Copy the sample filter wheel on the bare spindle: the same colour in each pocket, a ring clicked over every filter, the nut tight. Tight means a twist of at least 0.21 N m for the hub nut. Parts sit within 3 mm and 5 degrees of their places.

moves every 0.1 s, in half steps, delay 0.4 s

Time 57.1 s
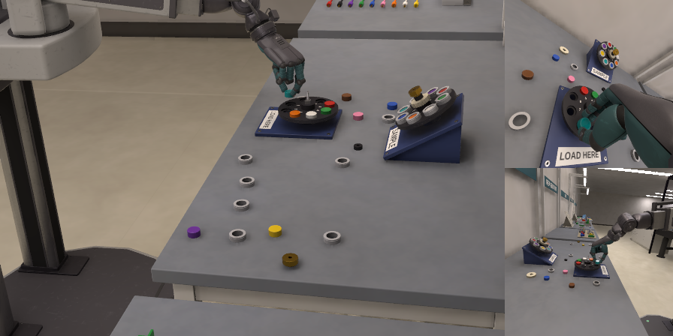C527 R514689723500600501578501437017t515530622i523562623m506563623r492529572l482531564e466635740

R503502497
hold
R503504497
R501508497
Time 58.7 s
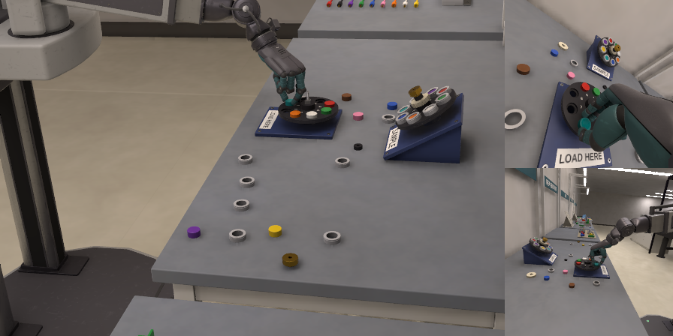C527 R514693722500600500577500436018t514529622i523561623m506563623r492529571l483531563e466639739

R502500499500498500500t500497500i500503500m500503500r500500499
Rt500494500i500508500m500506500r500500501l500500502
R499492498502498499500t500496500i500507500m500506500r500501503l500500503
R501466496t500499500m501507500l500500504
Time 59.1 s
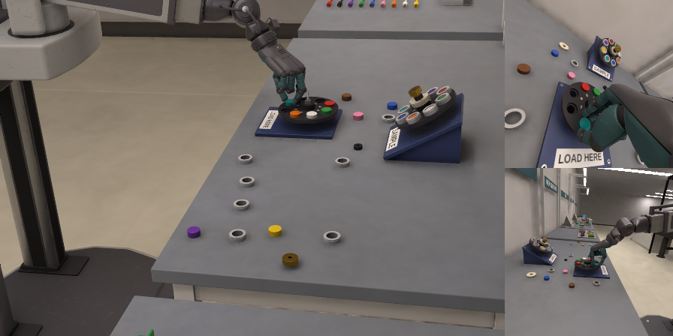C527 R514693722500600499578499437020t515528622i523563623m506564623r492529573l482531564e466639739

R497440486501498502500r500501503l500501504
R484430457m500501500r500501502
R470434424500498500500i501500500m500499500l500501502
R460456395500496500500r500501501l500501502
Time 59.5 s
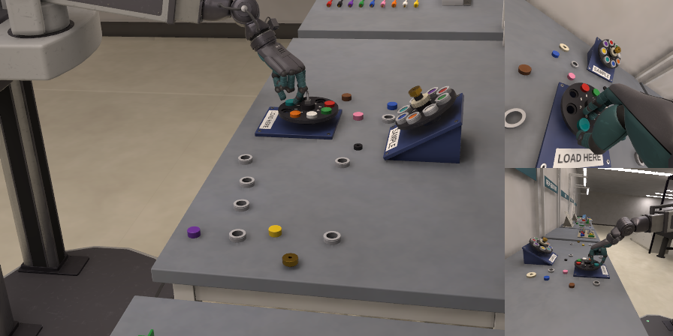C527 R514692722501600500579499438031t515523622i523570624m506570623r492530575l482531566e466638739

R454480385500494500500
R453496381
R452500379500496500500
R452500379498496501500
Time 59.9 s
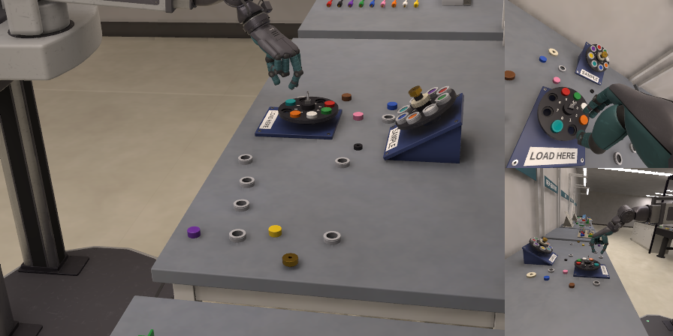C527 R510678711500600500580500440032t515524622i524571623m506572623r492531577l482532569e462627731

R452500379498496501500
R452500379498496501500
R455502380500496500500
R452502379500496500500
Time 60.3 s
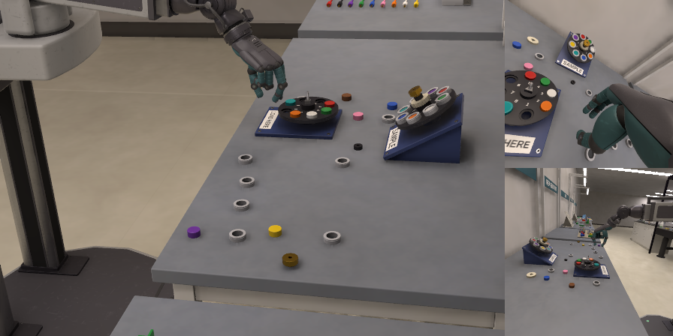C527 R500676686500600501582500443032t515524622i524571623m506571623r492532578l482532570e453625711

R452500379498496501500
R453500381498496501500
R453502381499496503500
R453502381499496503500
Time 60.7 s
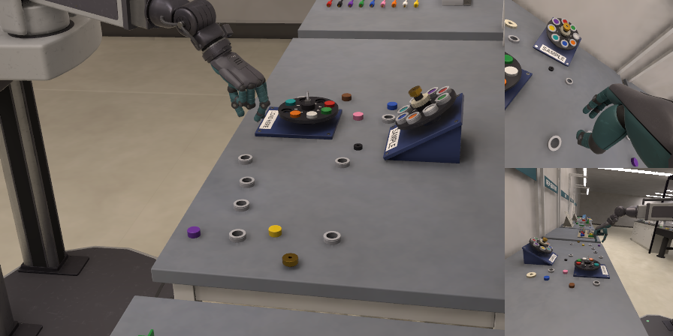C527 R489676660501600501584500446032t515524622i524571623m506571623r492532578l482532570e445625690

R455500380498496501500
R453500381500496500500
R454504383500496500500
R455520387498496501500
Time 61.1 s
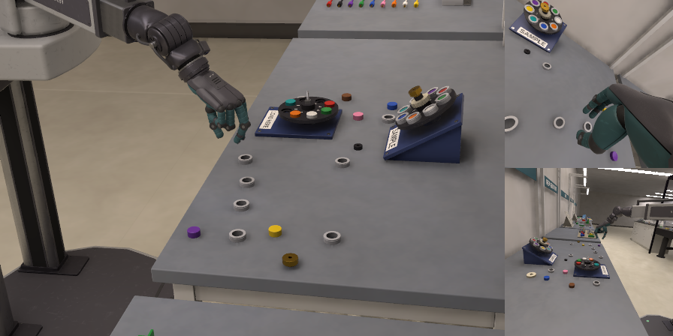C527 R479676635500600501586500448032t515524622i524571623m506571623r492532578l482532570e438625667

R458540396498496501500
R469560420
R480572445
R490572472498500501500
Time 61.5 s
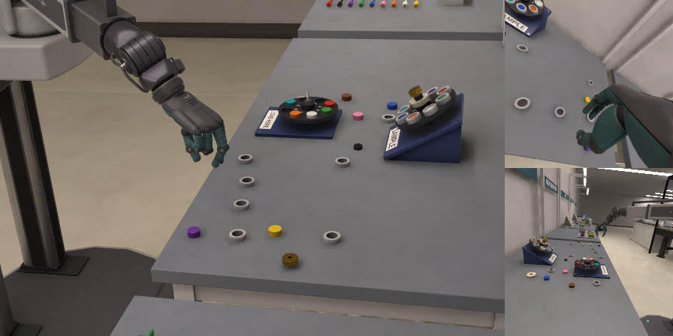C527 R469677610500600501587500452032t515524622i524571623m506571623r492532578l482532570e431625643

R495560487
R499534496
hold
hold
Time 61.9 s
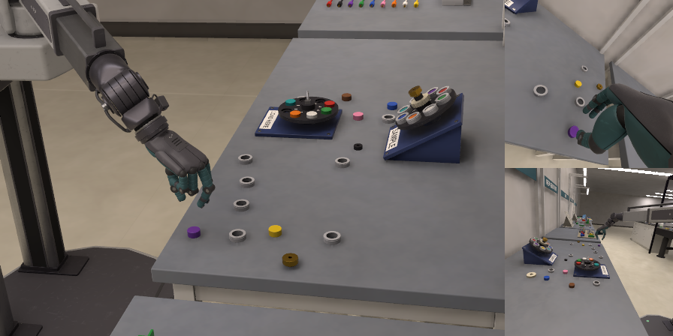C527 R463690594500600501588500453032t515524622i524571623m506571623r492532578l482532570e426635626

hold
R503500501
hold
R505500502
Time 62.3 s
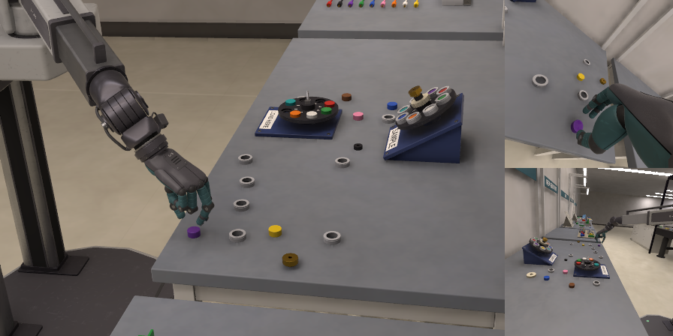C527 R462696593500600500588500453032t515524622i524571623m506571623r492532578l482532570e425642624

hold
R503500503
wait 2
R499512498
R499524498
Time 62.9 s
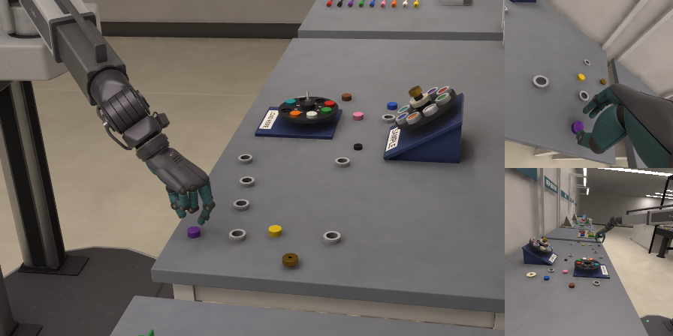C527 R462696593500600500588500453032t515524622i524571623m506571623r492532578l482532570e425642625

R502528499
R502526499
R502520499
R502514499
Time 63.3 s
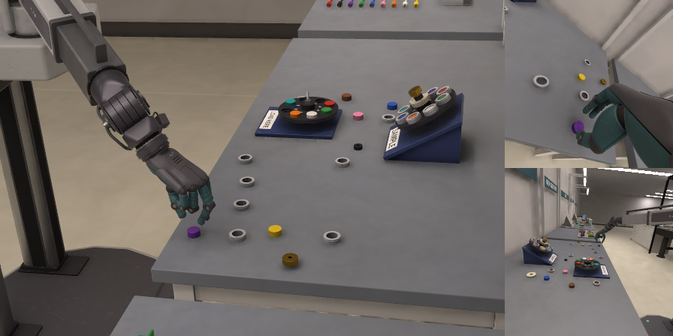C527 R462697593500600500588500453032t515524622i524571623m506571623r492532578l482532570e425643625

R503506501
hold
hold
hold
